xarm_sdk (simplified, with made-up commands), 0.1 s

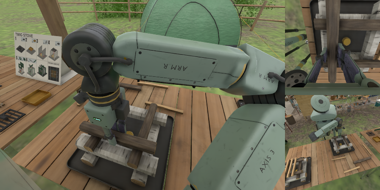R 361 206 145, 0 0 -100, 98 20 0, 27. Base. Camera 230 42 458, 67 38 -64, 49 -87 0
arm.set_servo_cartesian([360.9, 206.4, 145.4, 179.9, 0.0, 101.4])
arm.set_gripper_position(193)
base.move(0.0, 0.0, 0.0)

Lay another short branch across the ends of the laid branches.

arm.set_servo_cartesian([361.0, 206.3, 143.8, 179.9, 0.0, 101.4])
arm.set_gripper_position(125)
base.move(-0.1, -0.1, 0.0)
